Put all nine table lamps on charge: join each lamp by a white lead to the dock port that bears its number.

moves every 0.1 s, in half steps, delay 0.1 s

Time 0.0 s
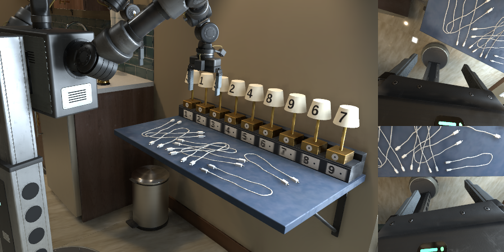C520 R516576563500600500580500440110e502485505 L437562635500600500580500440110e372468630

hold
R500496500 L500496500
R500488500e500488500 L500488500e500488500
R500474500e500474500 L500474500e500474500
R498462500e500460500 L498462500e500460502
R498452500e498454500 L498452500e498454500
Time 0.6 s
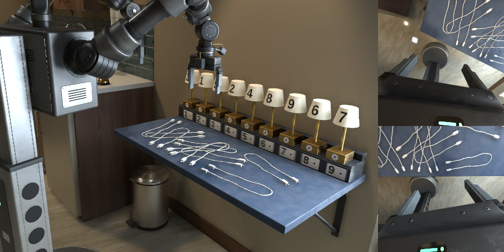C520 R516573563500600500580500440110e502482505 L437560635500600500580500440110e372465630

R498442500e496448498 L498442500e496450496
R500444500e496450498 L500446500e498452498
R500450500e500454500 L500452500e500454500
R500456500e502456500 L500456500e500456500
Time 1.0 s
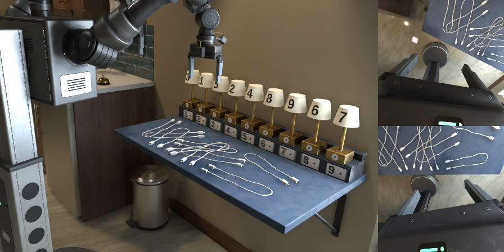C520 R516562563500600500580500440110e501470505 L437549635500600500580500440110e372454629

R500456500e500456500 L500454502e500454500
R500454500e500454500 L500454500e500454500
R498452500e500452500 L498454500e500454500
R498452500e500452500 L498454500e500454500
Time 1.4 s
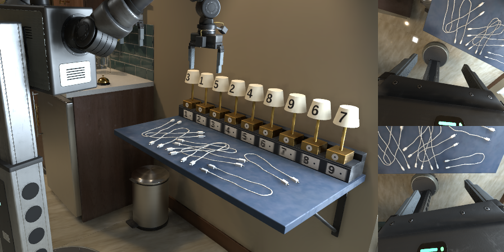C520 R516553563500600500580500440110e501461505 L437540635500600500580500440110e372445629

R500454500e500454500 L498454500e500454500
R500458500e502456502 L500456500e500456500
R500456500e500456500 L500454500e500454500
R500456500e500454500 L500454500e500454500
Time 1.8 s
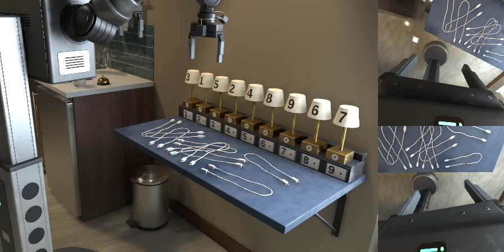C520 R516544563500600500580500440110e501452505 L437530635500600500580500440110e371436629

R500456500e500456500 L500456500e500456500
R498456500e502458500 L500458500e502458500
R498460500e502458500 L500462500e502458502
R500470502e506462502 L498470500e504462504
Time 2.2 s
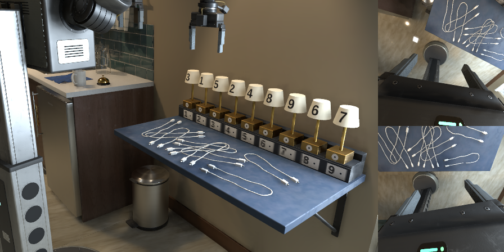C520 R516535563500600500580500440110e501444505 L437522635500600500580500440110e372427629

R500484500e504476502 L498482500e504476504
R500494500e502492500 Le502490502
hold
hold
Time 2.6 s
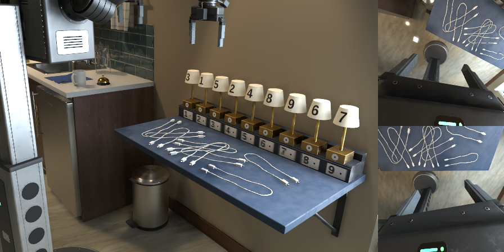C520 R516532563500600500580500440110e502441505 L436519635500600500580500440110e372424630

L500498500
hold
hold
B500500496
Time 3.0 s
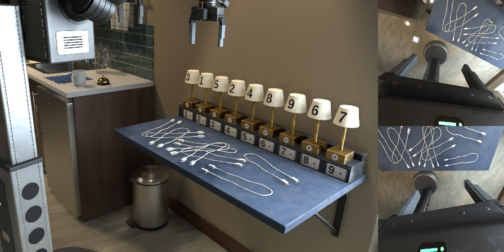C520 R516532563500600500580500440110e502441505 L437519635500600500580500440110e372424630

B500500490
B500500482
B500500474
B500500467
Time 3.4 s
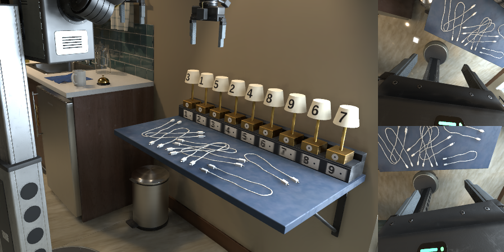C520 R516532558500600500578500437110e501441502 L440519633500600500578500437110e374424630

R500498496 B500500459
B500500453
L500500498 B500500446
R498500498 B500500441
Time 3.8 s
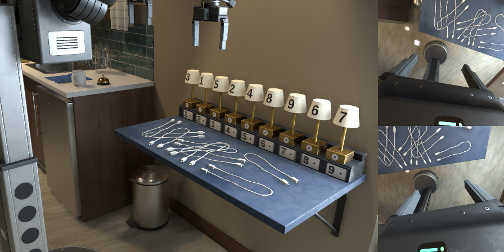C520 R517532539500600500570500428110e495441487 L450519623500600500570500428110e384424628

B500500435
L500498498 B500500430
B500500426
B500500422
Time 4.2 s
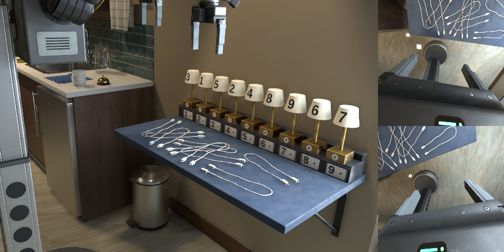C520 R512532507500600500552500415110e478441458 L465519603500600500552500415110e403424622

R498498498 B500500418
B500500415
B500500414
R498500500 B500500412
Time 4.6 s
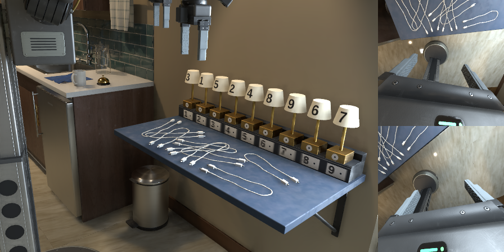C520 R498532472500600500530500405110e453441433 L476519577500600500530500405110e421424611

B500500413
L500500500 B500500413
B500500412
B500500412
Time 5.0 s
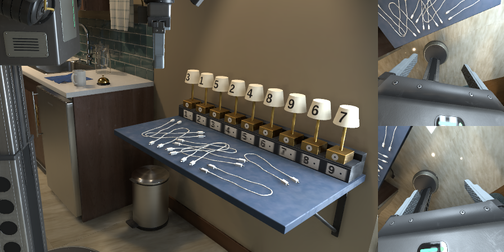C520 R479532445500600500509500400110e431441419 L481519552500600500509500400110e432424599

B500500415
B500500417
B500500422
B500500426
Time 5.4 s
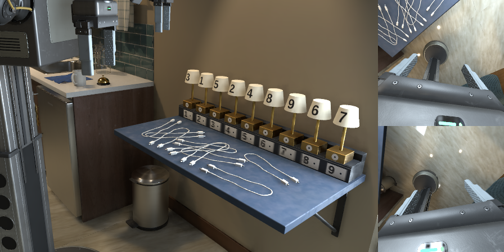C520 R452532421500600500484500401110e398441407 L479519524500600500484500401110e443424581

B500500430
B500500436
R502498502 L500500504 B500500440
B500500447
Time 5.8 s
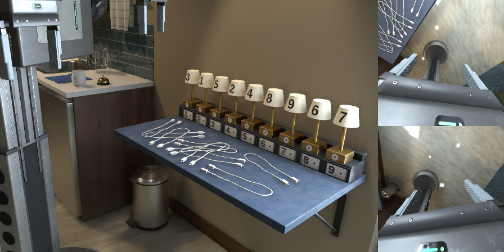C520 R423532405500600500463500407110e363441403 L472519500500600500463500407110e450424561

R502500502 B500500453
B500500460
B500500467
R502498502 B500500474
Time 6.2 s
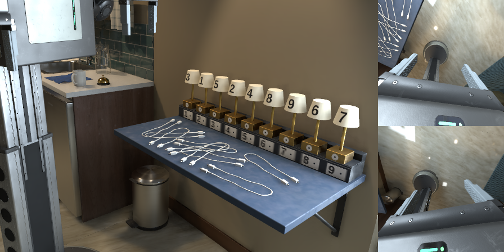C520 R406532399500600500452500412110e347441405 L465519488500600500452500412110e451424551

B500500482
R504498502 L504500504 B500500489
B502500496
R504500502 B508500500
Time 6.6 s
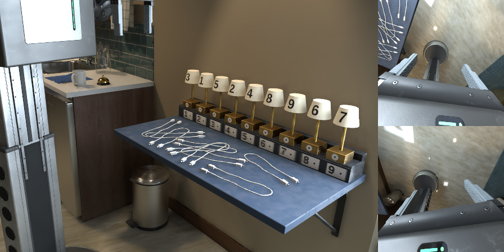C520 R401532398500600500449500414110e342441406 L463519485500600500449500414110e452424548

B519500501
B532500501
B543500500
B552500501
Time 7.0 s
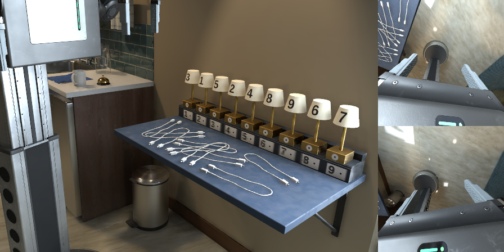C520 R408531395501600500449500414110e348441402 L470518481501600500449500414110e458424545

B559500501
B565500500
B568500500
B569500500
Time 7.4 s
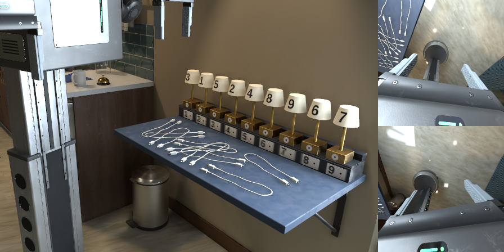C520 R434532379500600500449500414110e375441386 L496519466500600500449500414110e485424529

B567500501
B564500500
B558500500
B551500500
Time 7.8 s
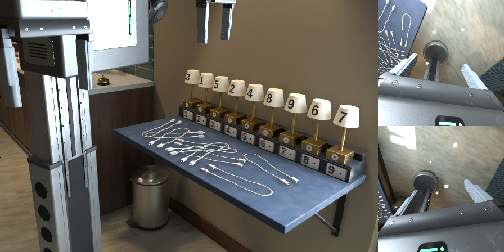C520 R458532365500600500449500414110e398441373 L520519452500600500449500414110e507424516

B541500500
B530500500
B519500500
B507500502
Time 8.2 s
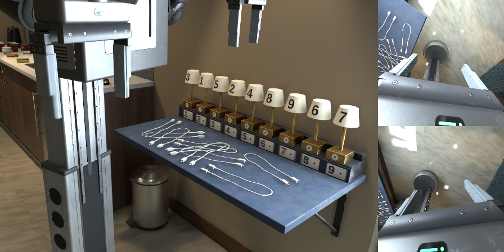C520 R469532359500600500449500414110e408441367 L532519445500600500449500414110e518424510

B501500507
B499500517
B500500528
R506500500 L506500502 B499500540
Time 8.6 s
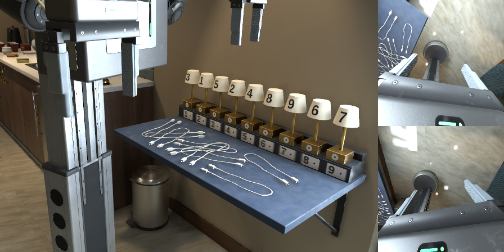C520 R472532360500600500452500412110e413441365 L532518448500600500452500412110e519424511

B500500549
R508500503 B500500558
L502500504 B500500566
R500498504 B500500573
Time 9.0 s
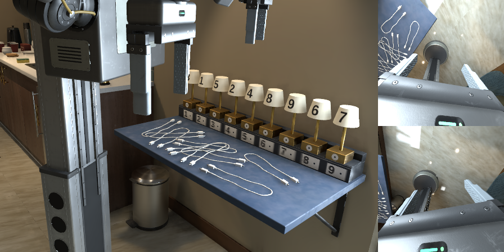C520 R495532367500600500465500406110e432441364 L541519463500600500465500406110e518424522

B500500577
B500500581
B500500583
B500500584
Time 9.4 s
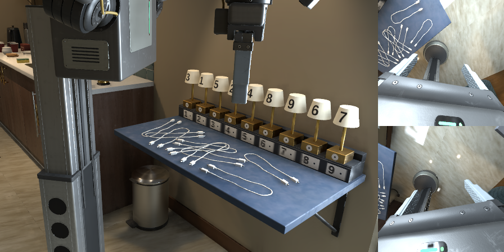C520 R524532385500600500487500401110e463441367 L547519489500600500487500401110e512424540

B500500582
R498498502 B500500581
L496498502 B500500577
B500500571
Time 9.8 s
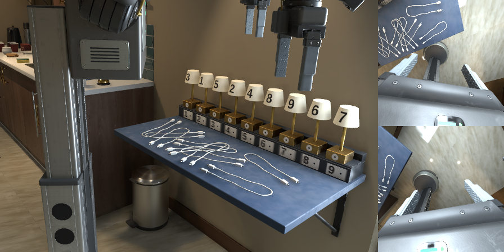C520 R553532412500600500514500401110e502441382 L547519519500600500514500401110e498424561

B500500564
R498500498 B500500556
B500500548
L498500496 B500500537
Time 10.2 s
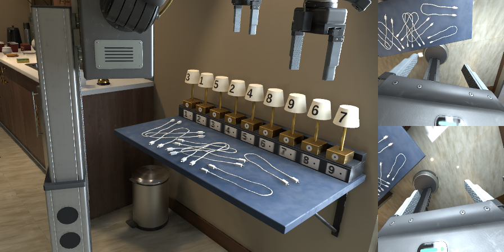C520 R565532432500600500529500404110e518441392 L544519537500600500529500404110e490424570

R498500496 B500500527
B500500515
R498500496 L500498496
R498500496
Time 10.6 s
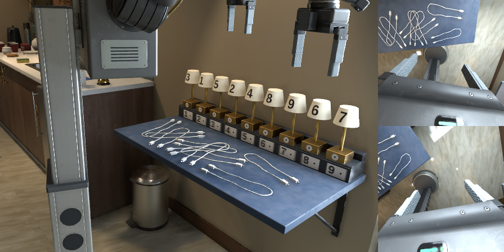C520 R570532441500600500535500406110e527441399 L541519544500600500535500406110e484424574

hold
hold
hold
hold
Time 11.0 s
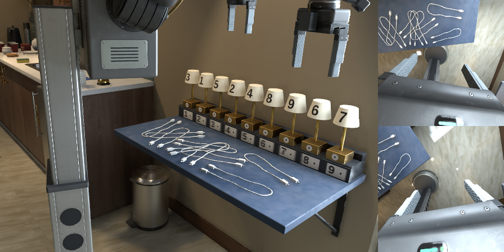C520 R570532440500600500535500406110e527441399 L542519543500600500535500406110e484424574

L500500502500500500460
L500500500500500500460
L500500498500500500460
L500500498500500500460
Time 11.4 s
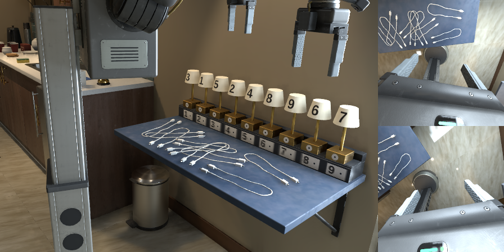C520 R570532440500600500535500406110e527441399 L542519543500600500535500406099e485424574

L498500500500500500460
L498500502500500500460
L500500502500500500462
hold
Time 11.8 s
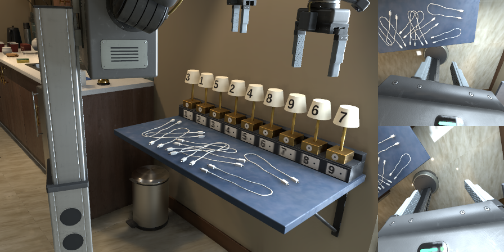C520 R570532440500600500535500406110e527441399 L541519543500600500535500406041e485424574

hold
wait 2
L498500500498498500500
L500502498496496500500
L501506492494492500500
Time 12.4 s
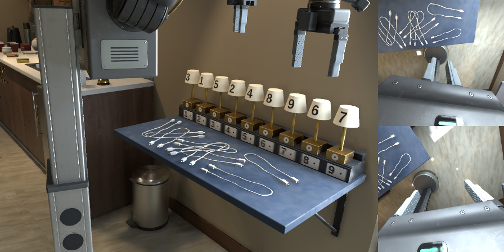C520 R570532440500600500535500406110e527441399 L542519543500600500535500406025e485424574

L503512488490486501500
L505516482488480503500
L508520479484474505500
L508522475480470504500
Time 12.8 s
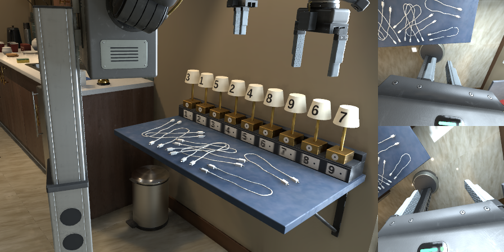C520 R569532440500600500535500406110e527441399 L542521541499600494544495410025e487426578

L508524473475464506500
L510524471473456510500
L513524469471450514500
L515524469469444516500e538566573
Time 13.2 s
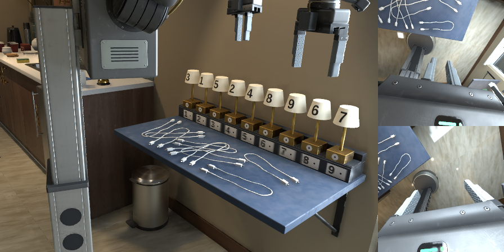C520 R570532440500600500535500406110e527441399 L544525535498598479564485425025e493433587

L518522471466440519500e538576581
L522522476464434525500e535586583
L526520482461428531500e529592583
L529522490461424537500e521600586
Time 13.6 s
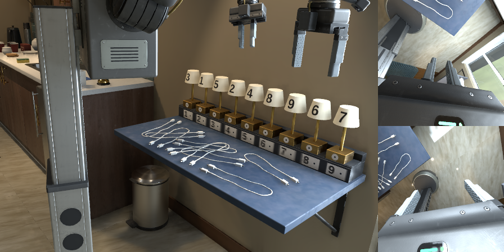C520 R570532440500600500535500406110e527441399 L548530529499589454593484467025e502452606

L534522499460418543500e515610585
L537524509458414549500e507618585
L542528523457410555500e495624586
L545534540455410561500e483628583
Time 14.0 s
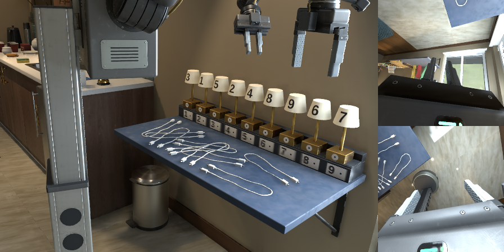C520 R570532440500600500535500406110e527441399 L554534528505576435598508517025e504468618

L546542556455408567500e474632576
L544552572454406569500e460632575
L541562588454404573500e446630570
L536576601452404576500e435630563
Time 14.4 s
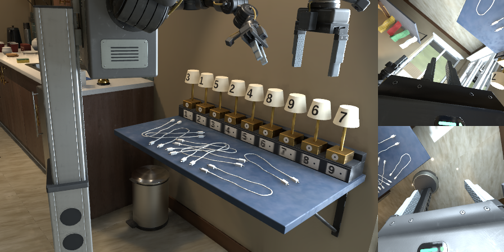C520 R570532440500600500535500406110e527441399 L563542538521559422558556559025e500493634

L527584615452404576500e423620558
L516596630452404576500e411612553
L501606639452404574500e406602547
L486614649452404574500e396592542
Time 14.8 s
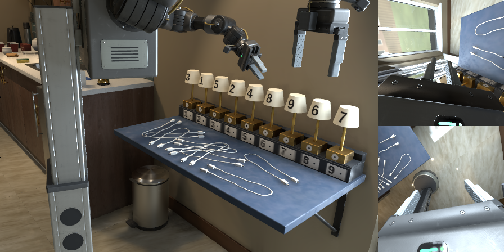C520 R570532440500600500535500406110e527441399 L569559560544551426480586548025e485517645

L470616652454404571500e393578536
L453618657454404569500e389568529
L438616653457406563500e392554525
L426612653461410557500e394540522
